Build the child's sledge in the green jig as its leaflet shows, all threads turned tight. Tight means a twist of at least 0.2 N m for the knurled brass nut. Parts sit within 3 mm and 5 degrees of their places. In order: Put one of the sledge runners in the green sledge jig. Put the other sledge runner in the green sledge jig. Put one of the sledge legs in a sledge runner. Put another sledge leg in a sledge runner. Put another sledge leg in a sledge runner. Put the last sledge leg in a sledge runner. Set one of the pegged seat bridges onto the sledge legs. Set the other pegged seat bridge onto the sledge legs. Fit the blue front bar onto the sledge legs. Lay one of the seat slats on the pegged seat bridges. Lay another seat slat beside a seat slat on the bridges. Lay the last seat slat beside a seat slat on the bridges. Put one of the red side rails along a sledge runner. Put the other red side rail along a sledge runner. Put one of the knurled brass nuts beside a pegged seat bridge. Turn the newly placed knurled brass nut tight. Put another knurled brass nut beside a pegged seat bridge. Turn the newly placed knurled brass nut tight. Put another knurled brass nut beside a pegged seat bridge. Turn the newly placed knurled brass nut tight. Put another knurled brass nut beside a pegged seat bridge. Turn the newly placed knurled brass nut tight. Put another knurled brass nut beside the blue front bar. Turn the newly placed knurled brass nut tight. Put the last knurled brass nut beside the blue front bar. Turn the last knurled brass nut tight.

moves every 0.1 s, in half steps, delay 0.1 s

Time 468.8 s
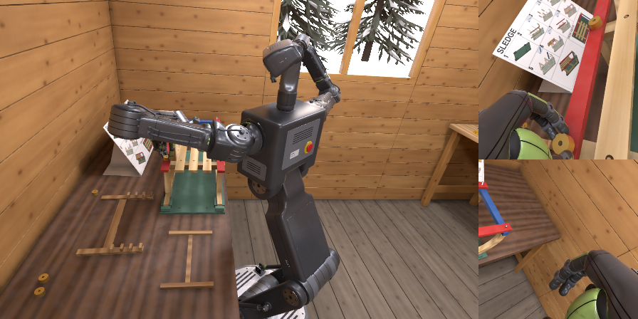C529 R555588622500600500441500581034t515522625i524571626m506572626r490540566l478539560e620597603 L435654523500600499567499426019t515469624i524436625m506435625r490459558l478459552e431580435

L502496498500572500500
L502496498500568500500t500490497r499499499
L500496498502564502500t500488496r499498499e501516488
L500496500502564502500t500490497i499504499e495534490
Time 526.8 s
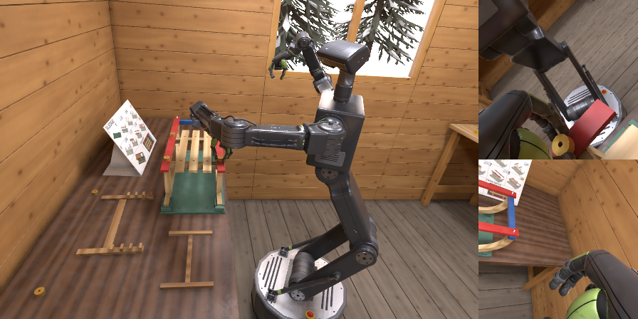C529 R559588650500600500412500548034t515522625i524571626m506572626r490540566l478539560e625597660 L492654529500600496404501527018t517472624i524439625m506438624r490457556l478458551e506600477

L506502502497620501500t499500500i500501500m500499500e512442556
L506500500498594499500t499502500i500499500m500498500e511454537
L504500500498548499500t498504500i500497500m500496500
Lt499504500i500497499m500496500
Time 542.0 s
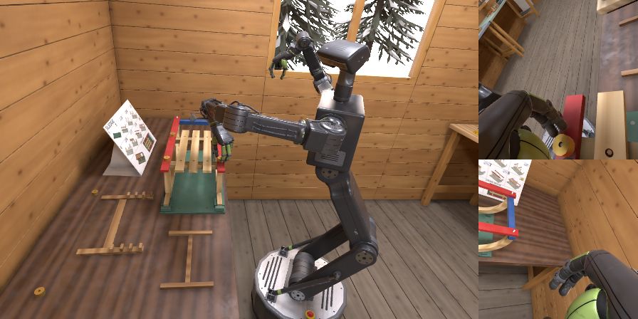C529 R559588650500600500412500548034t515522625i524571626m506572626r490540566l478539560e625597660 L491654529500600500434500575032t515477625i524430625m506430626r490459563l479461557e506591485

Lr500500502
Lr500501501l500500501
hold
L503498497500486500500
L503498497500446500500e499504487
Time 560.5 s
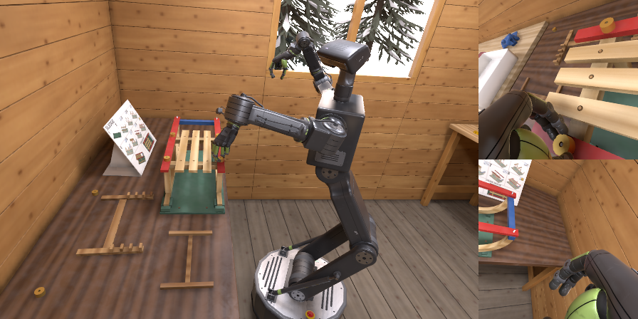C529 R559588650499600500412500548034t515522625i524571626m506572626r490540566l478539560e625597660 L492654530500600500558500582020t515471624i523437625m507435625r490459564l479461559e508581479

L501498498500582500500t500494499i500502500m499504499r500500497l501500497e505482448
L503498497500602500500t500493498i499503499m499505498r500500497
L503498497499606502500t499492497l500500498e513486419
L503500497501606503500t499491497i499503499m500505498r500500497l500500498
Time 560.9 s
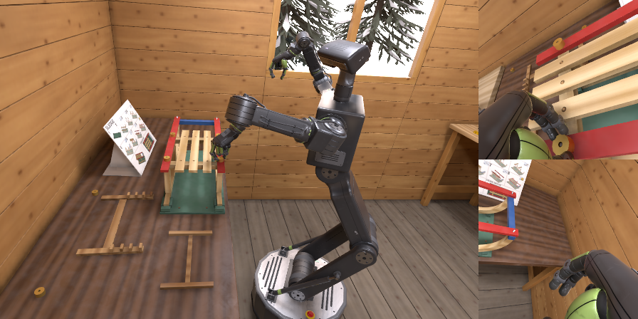C529 R559588650500600500412500548034t515522625i524571626m506572626r490540566l478539560e625597660 L492654530500600500594500535019t516470624i523437625m506436625r490460561l479461555e509578470

L503498497500608500500t498490497i500504499m500505498l500500498e523502397
L504498495500608500500t498489497m500506498r500499497l500499498
L502500494500606500500e533508412
L502500494502592501500l500499499e529498436
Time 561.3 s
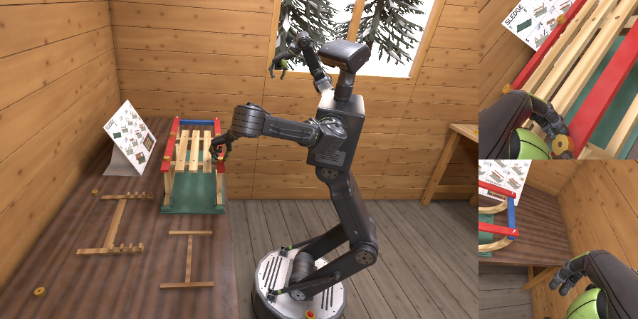C529 R559588650500600500412500548034t515522625i524571626m506572626r490540566l478539560e625597660 L492655530500600499591499458018t516470624i524437624m506436625r491459558l479461553e514578450

L502498494502578501500r499499499l500499499e524486462
L502500494500572500500
L500500496501564498500
L498498495501556498500t498491498r500499499l500499499e503512488
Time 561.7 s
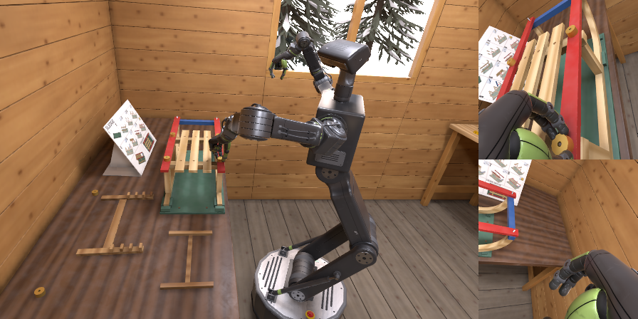C529 R559588650500600500412500548034t515522625i524571626m506572626r490540566l478539560e626597660 L493655530500600499552499415018t515469624i524437625m506435625r490458557l478459552e519576440

L498498495500554500500e496542483
L498498495500556500500e491566484
L498498495500564500500e488578491
L498498495501572498500e483584506
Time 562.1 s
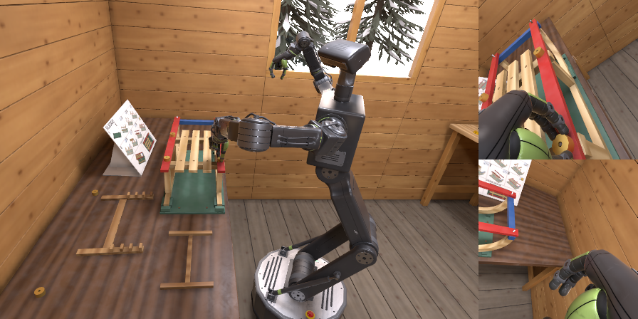C529 R559588650499600500412500548034t515522625i524571626m506572626r490540566l478539560e625597660 L493654529500600499513499401018t515470624i524437625m506436625r490457556l478458551e518583437

L498498495501580498500
L498500495500592500500
L498500495500604500500
L498500495499608497500
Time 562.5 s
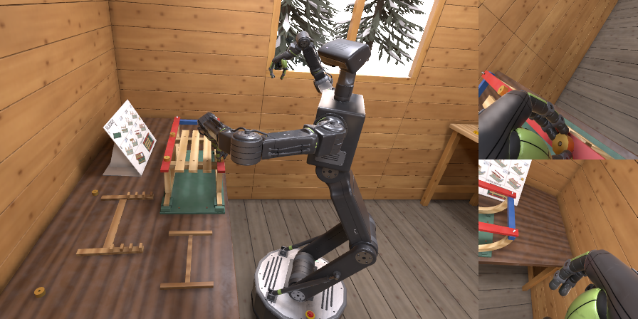C529 R559588650500600500412500548034t515522625i524571626m506572626r490540566l478539560e626596660 L493654529499600500452499412018t515469624i524437625m506435625r490457556l478458551e514596442

L499498497499590497500e470510583
L501498498500552500500
hold
L501498496498502499500
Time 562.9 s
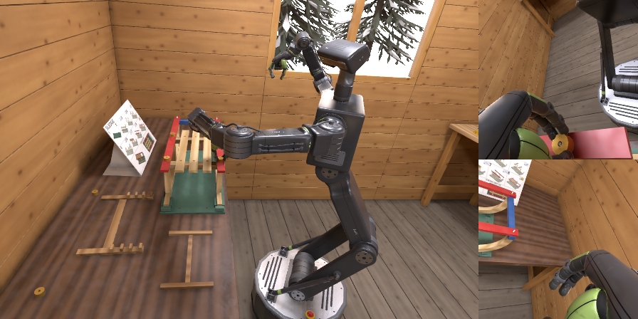C529 R559588650500600500412500548034t515522625i524571626m506572626r490540566l478539560e626597660 L492654529500600501414500448018t515469624i524437625m506435625r490457556l478458551e509599456

Lt497493497i499503499r500499500
Lt497495498i499502500m501506498
L501498498500512500500t498492497i499503499m501507497
L498498499500552500500t499486496i499505498m500509496
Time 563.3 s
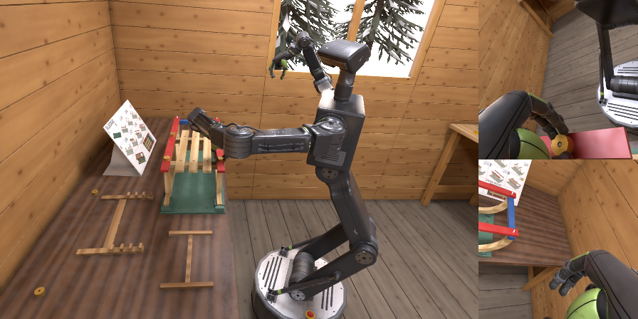C529 R559588650499600500412500548034t515522625i524571626m506572626r490540566l478539560e626597660 L492654529500600500414500449019t514470624i523437625m506435625r490457556l478458551e508599457

L497498501500574500500e484500573
L497498501500550500500t500484495i499506498m499511496
Lt499482494i499508498m500512496
Lt499480493i499509498m500513495
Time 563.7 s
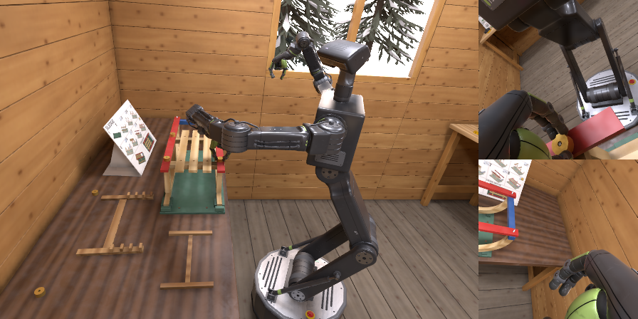C529 R559588650500600500412500548034t515522625i524571626m506572626r490540566l478539560e625597660 L492654529501600500401501484018t515469623i523437624m506435625r490457556l478458551e506600467

hold
L500498500499512502500
L500498500499552502500
L497498501500574500500e497494563
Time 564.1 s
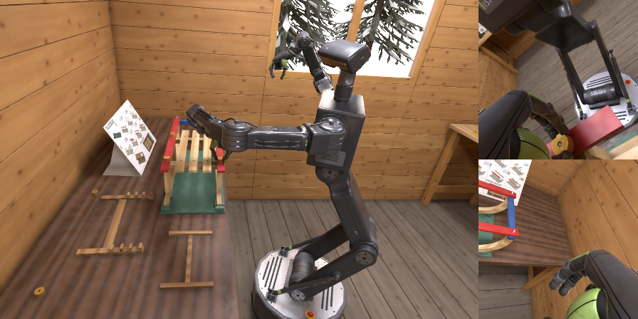C529 R559588650499600500412500548034t515522625i524571626m506572626r490540566l478539560e625597660 L492654529500600500400500492017t514469624i524438625m507435625r490457556l478458551e506600468

L499498502500550500500
L500498500499518502500
hold
hold
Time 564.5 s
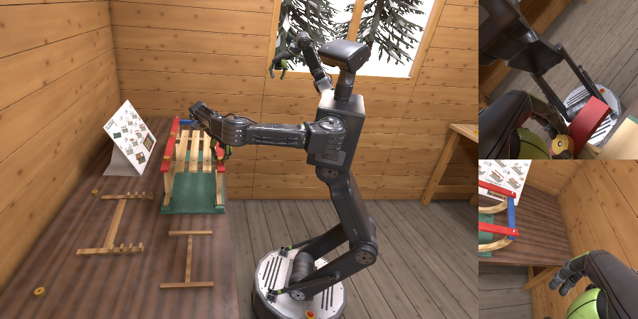C529 R559588650500600500412500548034t515522625i524571626m506572626r490540566l478539560e626597660 L491654529500600500402501522017t515469624i524438625m507436625r490457556l478458551e506599476

L500498500502542501500e500474532
Re496502500 L499498502502578501500e505452553
L499498502499562502500
hold
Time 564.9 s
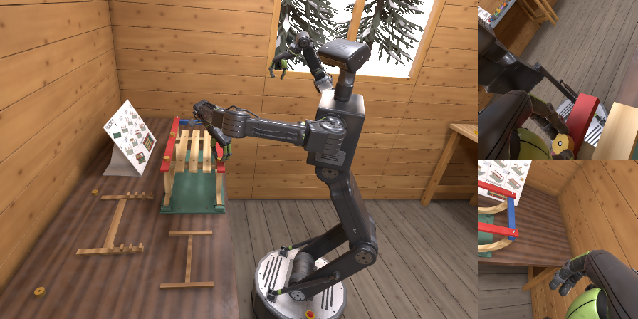C529 R559588650500600500412500548034t515522625i524571626m506572626r490540566l478539560e626596660 L491654529501600500415501553017t517469624i524437625m507436625r490457556l478458551e506594482

L499498497t495480493i498511496
hold
Lt496485495i499508497m499510496
Lt499495499i500502500m500503499
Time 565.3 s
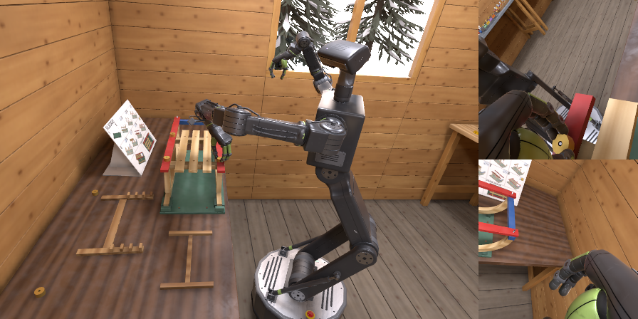C529 R559588650499600500412500548034t515522625i524571626m506572626r490540566l478539560e625597660 L491654529501600500418501557017t517469624i523437625m506436625r490457556l478458551e506593483

Lt501501500i500499500m500499500
Lt501503500i500497500m501497500
Lt500505500i500495500m500496500
hold
hold
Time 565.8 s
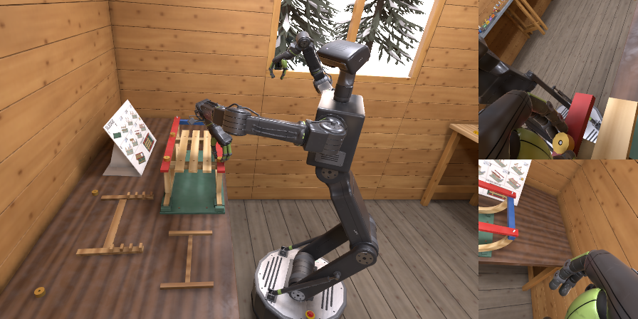C529 R559588650500600500412500548034t515522625i524571626m506572626r490540566l478539560e625597660 L491654530500600500418500557024t518472624i524433625m507432625r490457556l478458551e506593484

hold
Lt499501500m500499500r500502503l500501504
Lt498502500r500501503l500501503
Lr500502506l501502506
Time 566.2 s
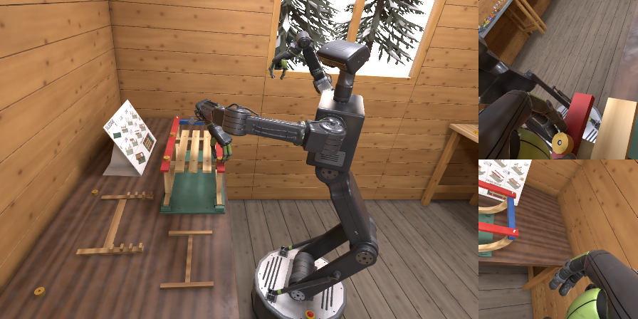C529 R559588650500600500412500548034t515522625i524571626m506572626r490540566l478539560e625597660 L491654530500600500418500557029t518474624i524431625m506431625r490458558l478459553e506593483

Lt498501500r500501503l500500503
Ll500500503
L501498496500494500500r500500502l500500502
L503498497500454500500
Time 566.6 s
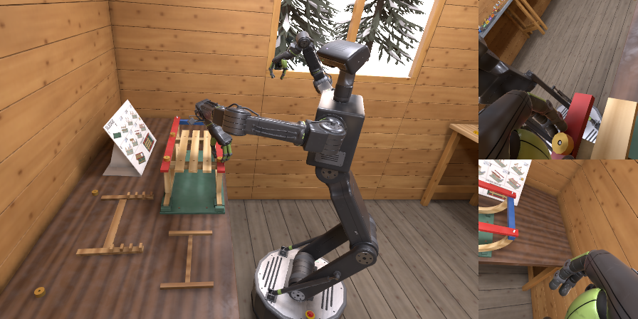C529 R559588650500600500412500548034t515522625i524571626m506572626r490540566l478539560e625597660 L491654530500600500418500557030t516476624i524431625m506430625r490459562l478460557e506593483

L504498495502412501500r500500502e496510451
Re500500500 L503500493502390501500r500500502l501500501
L502498494503386499500r500500502e503502415
L504498495503386499500
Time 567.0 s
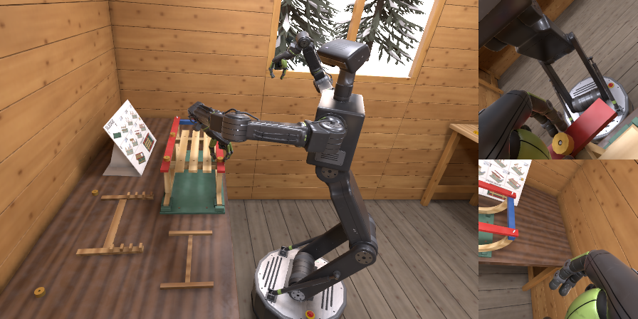C529 R559588650500600500412500548034t515522625i524571626m506572626r490540566l478539560e626596660 L491655529499600499400499497030t515476624i524431625m506430625r490459564l479460559e506594474

L503494497502386501500t500496501i500505500m500505500r500501502l500501501e517490402
Re496504500 L504498500503386499500t500491501
L504498500503392499500t500496500i500505500m500505500e531484411
L503498499503432499500t500495500i499500500m500499500
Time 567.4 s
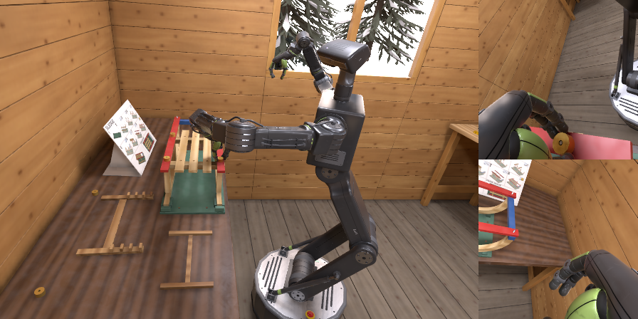C529 R559588650500600500412500548034t515522625i524571626m506572626r490540566l478539560e626596660 L492655529500600499435499424022t515471625i524434625m506434626r490460566l479461560e510592453

L503496499504474500500t501492497i499504499m500504498r500500499l500500499
Lt502483494i499508497m499509496r500500497l501500497
L502498501500500500500
Lt501485495r500500497l501499497
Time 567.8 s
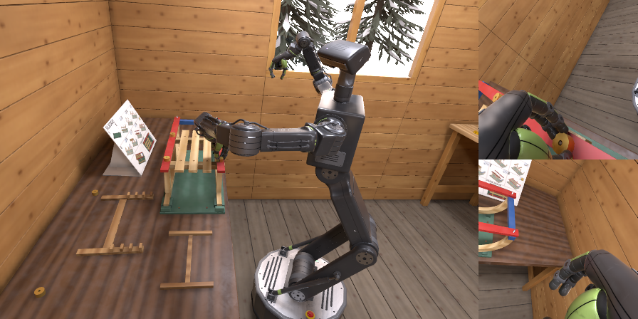C529 R559588650500600500412500548034t515522625i524571626m506572626r490540566l478539560e625597660 L492655529501600500452501412018t516469624i524436625m506435625r490460564l479461558e513591446

Lt501482494i499508498m500508497r500500497l501499497
L501496498502508501500t501479493i498509498m500510497r500500497
L499496497499542502500t501477492i498510497m500510496r500500497l500500498
L499498497499574502500t500485495i499507498m500507497r500500497l500500498e474512565
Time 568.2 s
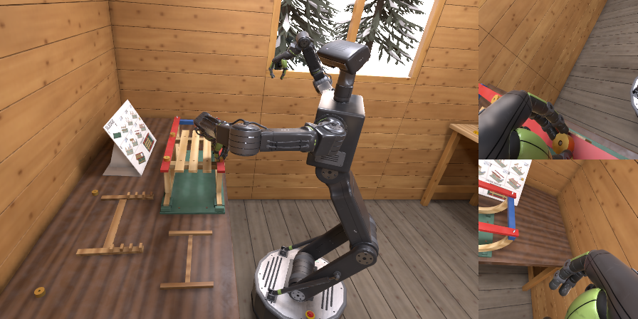C529 R559588650500600500412500548034t515522625i524571626m506572626r490540566l478539560e625597660 L492654529500600500447500415018t516468624i524436625m506435625r491460561l480460555e513591446

L498498499500558500500t498483494i499509497m500508497l500500498
Lt495481493i499512496m500508497r500499498l500499498
Lt493479492i498514496m500508497
Lr499499498l500499499
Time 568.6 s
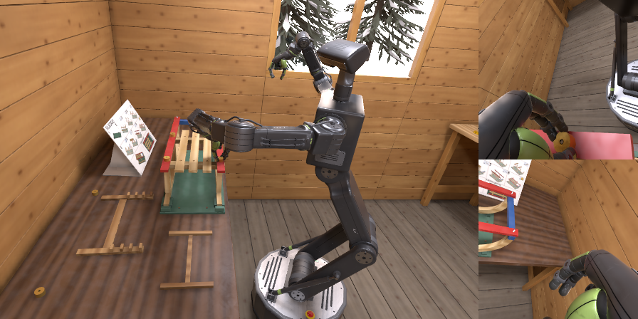C529 R559589650500600500412500548034t515522625i524571626m506572626r490540566l478539560e626597660 L491654530500600500423500436018t521468624i524434625m506437624r491460558l479460552e509593455

Lt492479492r499499499l500499499
hold
L501498496500522500500
L501498496499560502500t491479492r500498499
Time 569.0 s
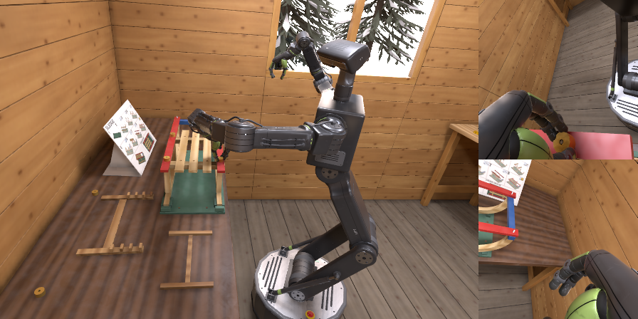C529 R559588650500600500412500548034t515522625i524571626m506572626r490540566l478539560e626597660 L491654529500600500422500437018t520468624i523434626m506437625r490459557l478459551e509593455

L501498496498566499500e488500564
L502498494498538499500
hold
hold
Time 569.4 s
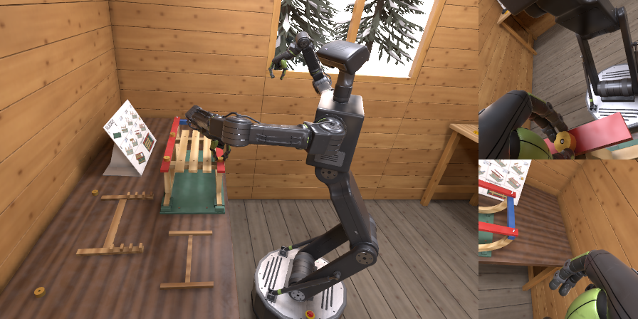C529 R559589651500600500412500548034t515522625i524571626m506572626r490540566l478539560e625597660 L491654530500600500406500467017t518468624i523434626m505438625r490457556l478459551e507594464

L503498493
L503498493500512500500t492480492i499515495
L502498494500530500500
L502498494498532499500
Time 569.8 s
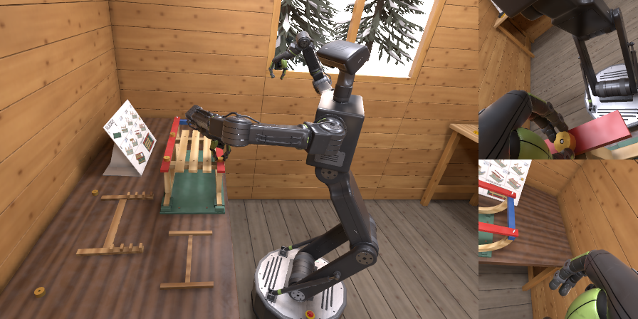C529 R559588650500600500412500548034t515522625i524571626m506572626r490540566l478539560e625597660 L491654530500600501404500472016t517468624i524434626m505438625r490457556l478459551e507594465

L502498494497520501500
L503498493
hold
Lt491481492
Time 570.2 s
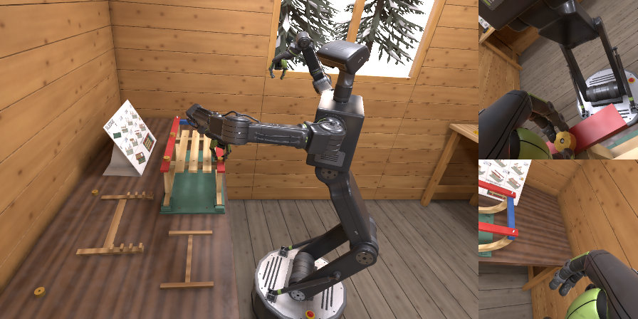C529 R559588650500600500412500548034t515522625i524571626m506572626r490540566l478539560e625597660 L491654530500600500401500483016t517468624i525434626m505438624r490457556l478459551e506594468

L503498493500512500500
L503498493498530499500
L503498493498534499500
hold
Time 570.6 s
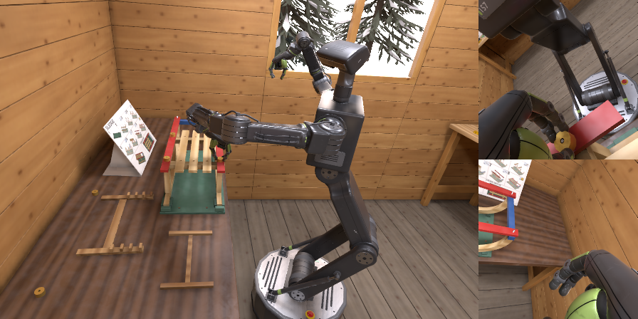C529 R559588650500600500412500548034t515522625i524571626m506572626r490540566l478539560e625597660 L491654530500600500400500496016t517468624i525434626m505438624r490457556l478459551e506594471

hold
L502498490499504502500
hold
hold
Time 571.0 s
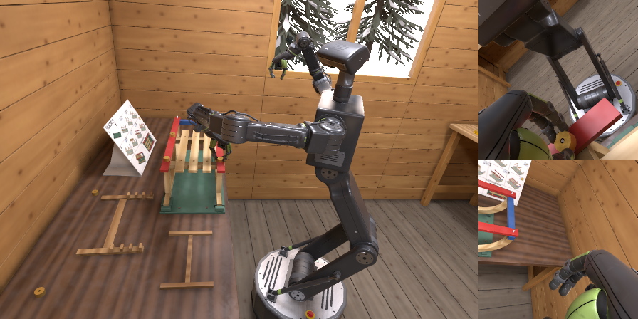C529 R559588650500600500412500548034t515522625i524571626m506572626r490540566l478539560e625597660 L491654530500600501400500500016t518468623i525434626m504439624r490457556l478459551e506595472

L501498492498522499500
L501498492498538499500e499496534
L501498492497530501500t490481493i497516495e500492528
hold
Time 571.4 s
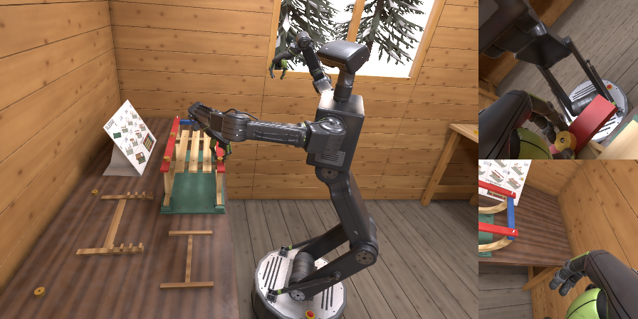C529 R559588650500600500412500548034t515522625i524571626m506572626r490540566l478539560e625597660 L491654530501600501401501516015t514467623i525434626m505439624r490457556l478459551e506594475

Lt500483495i497518494m501505498
Lt505485495i497519493m501505498
Lt513486496i498513496m500507497
Lt512494499i498508498m500502499r500501502l500500501
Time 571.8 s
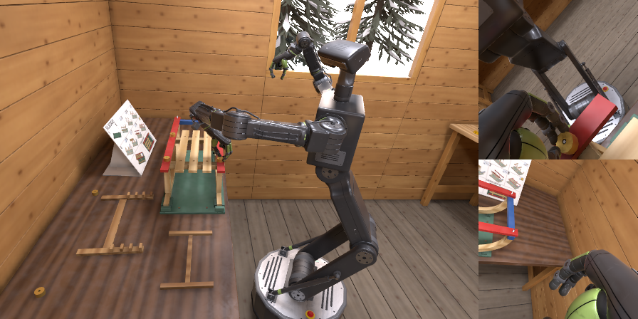C529 R559588650499600500412500548034t515522625i524571626m506572626r490540566l478539560e625597660 L492654530501600500402500519005t504459620i525436625m506442624r490457556l478459551e506594477

Lt510507502i499500499m500494500r500501504l500501503
Lt508517504i499494500m501488502r500502508l500501505
L496498488t509519504i499494500m501487502l500501504
Lt512517503i499495500m501490501
Lt505507501i500498500m500496500r500500502l500500502
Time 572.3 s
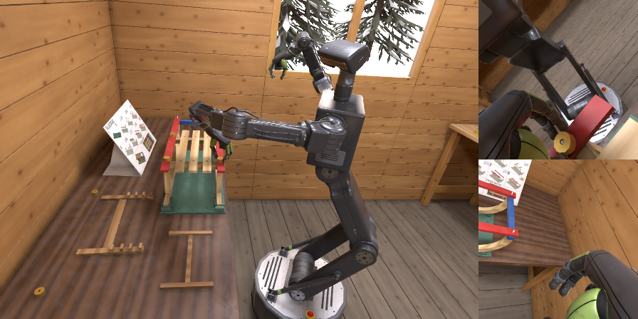C529 R559588650500600500412500548034t515522625i524571626m506572626r490540566l478539560e625597660 L491654529500600499402500519026t511473624i524431625m506432625r490459563l478460556e506594476

Lt502501500m500500499r500500502
Lt499498500m500502500l500500502
hold
hold
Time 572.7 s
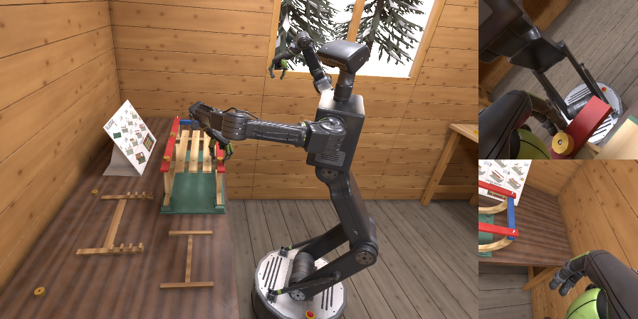C529 R559588650500600500412500548034t515522625i524571626m506572626r490540566l478539560e625597660 L491654529500600500402500519035t516479625i524429625m506428625r490460566l478460558e506594477

Lt500499500
Ll501501501
Lt500499500
L503498497t500494499i500503500m500503500r500500499l501501500
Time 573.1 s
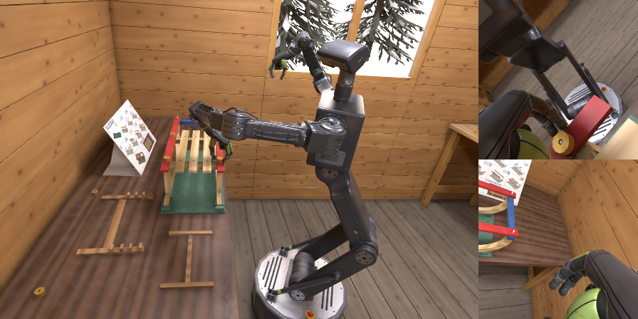C529 R559588650500600500412500548034t515522625i524571626m506572626r490540566l478539560e625597660 L491654529500600500402500519033t515477625i524429625m506429625r490460566l478460559e506594477

L506498496t500495500i500505500m500505500r500501500l500500501
Lt500495500i500507500m500505500
Lt500497500m500505500
L501498496t500496500i500505500m500505500
